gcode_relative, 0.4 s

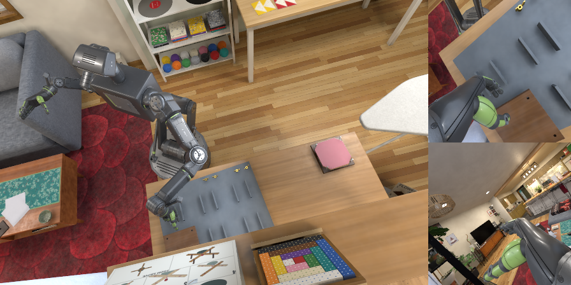R 316 -398 1211, 79 61 -8, 60 -73 32, 96, tips 15 -12 123, 21 106 124, 4 106 125, -13 107 122, -28 104 102. L 528 462 940, 52 48 -71, 53 46 71, 47, tips 15 -17 125, 24 -78 125, 6 -78 125, -10 -40 66, -21 -39 59. Base. Camera 516 853 2226, -32 -27 -91, -38 91 -14

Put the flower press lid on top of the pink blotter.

T2 G91 G1 X4.9 Y0.6 Z-7.7 A0.0 B0.1 C-0.4 S29.3
T2 M100 (thumb) 0.0 -1.6 0.1
T2 M100 (index) 0.0 2.8 0.3
T2 M100 (middle) 0.0 2.8 0.1
T2 M100 (ring) 0.1 -0.8 0.5
T2 M100 (little) -0.1 1.3 0.1
